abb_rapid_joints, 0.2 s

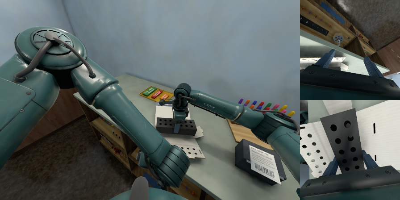R joints 68 39 -70 99 -106 98 -24, 469 -173 66, 0 0 -100, 98 -18 0, 67. L joints 115 -12 -116 121 -98 75 -61, 300 -26 74, 45 16 -88, 17 95 26, 90. Torso joints 369. Base. Head -4 36. Camera 117 -7 493, 81 -6 -58, -8 -100 0
T_ROB_R: MoveAbsJ [68.3,38.9,-70.1,99.0,-105.6,98.4,-23.6], vmax, fine, tool0;
T_ROB_R: g_MoveTo 66.9;
T_ROB_L: MoveAbsJ [115.3,-12.4,-116.3,121.0,-98.4,75.4,-60.9], vmax, fine, tool0;
T_ROB_L: g_MoveTo 89.6;
Set_torso [369.1];
Set_base [0.0,0.0,0.0];
Set_head [-4.5,35.6];

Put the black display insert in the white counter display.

T_ROB_R: MoveAbsJ [67.0,38.9,-70.8,98.7,-106.9,96.8,-23.8], vmax, fine, tool0;
T_ROB_R: g_MoveTo 64.1;
Set_base [0.0,0.2,0.0];
Set_head [-4.5,35.5];
